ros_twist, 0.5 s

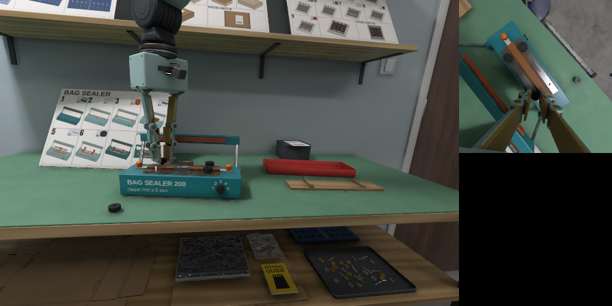R 642 -487 99, 0 0 -100, 78 63 0, 22. Base. Camera 540 101 237, -14 -96 -23, -99 13 4

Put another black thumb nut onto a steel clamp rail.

twist: {linear: {x: 0.001, y: 0.000, z: -0.004}, angular: {x: 0.00, y: 0.01, z: 0.00}}
gripper: {position: 0.017}
cmd_vel: {linear: {x: 0.000, y: 0.000}, angular: {z: 0.000}}
